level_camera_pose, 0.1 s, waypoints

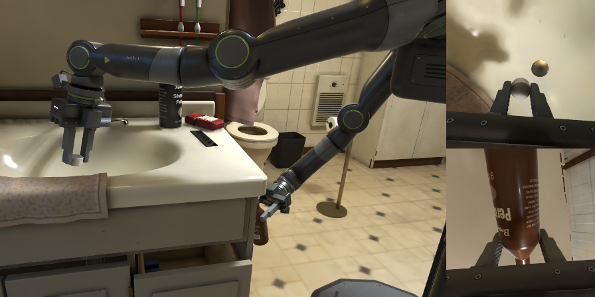R 133 548 926, -64 26 -72, 73 -7 -68, 53. L -298 281 672, -18 98 -10, 59 19 78, 28. Camera 1124, 2 34 94, 100 -6 0
R533637482436526428573493432053 L426570418482598490559519578028

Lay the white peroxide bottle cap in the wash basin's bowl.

R533644482436526428574493433044 L426578418482598490560519578000
